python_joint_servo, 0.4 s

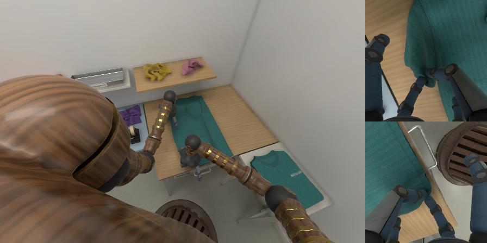R joints 5 41 -91 98 43 -94 -67, 386 198 823, -3 2 -100, -93 36 4, 0, tips 0 -10 174, 116 0 177, 0 8 173, -115 0 177. L joints 54 16 -35 97 -2 -101 146, 604 549 851, 9 25 -96, 97 -25 3, 1, tips 0 12 175, 113 0 178, 0 -9 174, -118 0 176. Torso joints 461. Base. Head 35 52. Camera 98 46 1698, 50 35 -79, 57 -82 0
right.servo_j([0.085, 0.714, -1.594, 1.712, 0.747, -1.638, -1.174])
right.gripper.move(0.000)
right.move_thumb(0.000, -0.010, 0.174)
right.move_index(0.116, 0.000, 0.177)
right.move_middle(0.000, 0.008, 0.173)
right.move_ring(-0.115, 0.000, 0.177)
left.servo_j([0.949, 0.285, -0.618, 1.701, -0.042, -1.760, 2.542])
left.gripper.move(0.001)
left.move_thumb(0.000, 0.012, 0.175)
left.move_index(0.113, 0.000, 0.178)
left.move_middle(0.000, -0.009, 0.174)
left.move_ring(-0.118, 0.000, 0.176)
torso.move(0.461)
base.move(0.000, 0.000, 0.000)
head.move(0.610, 0.909)

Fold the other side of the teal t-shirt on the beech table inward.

right.servo_j([0.136, 0.701, -1.565, 1.737, 0.784, -1.649, -1.159])
right.move_thumb(0.000, 0.007, 0.162)
right.move_middle(0.000, -0.017, 0.154)
left.servo_j([0.910, 0.317, -0.634, 1.721, -0.026, -1.786, 2.500])
left.gripper.move(0.000)
left.move_thumb(0.000, 0.005, 0.172)
left.move_index(0.115, 0.000, 0.177)
left.move_middle(0.000, 0.000, 0.169)
left.move_ring(-0.116, 0.000, 0.177)
